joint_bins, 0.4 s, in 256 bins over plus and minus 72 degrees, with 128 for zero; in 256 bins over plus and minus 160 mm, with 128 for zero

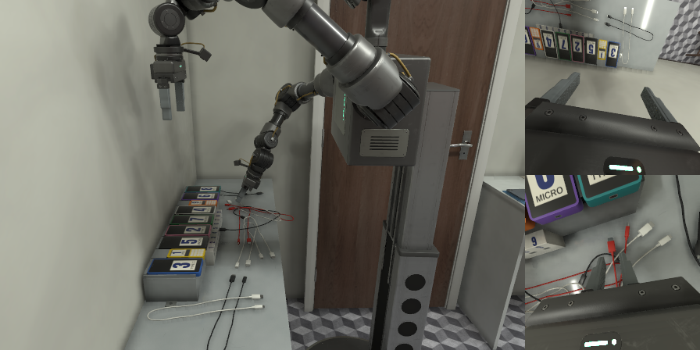R joints 64 57 -117 103 -14 -39 -67, 485 -381 858, 49 1 -87, 1 -100 0, 25. L joints 133 12 -126 80 -74 46 151, 571 182 1339, 0 0 -100, 0 100 0, 110. Torso joints 895. Base. Camera 299 1087 1502, 5 -94 -34, -100 -6 0

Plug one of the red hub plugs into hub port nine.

127 128 128 127 130 129 126 58 128 128 128 128 128 128 128 255 128 128 128 128
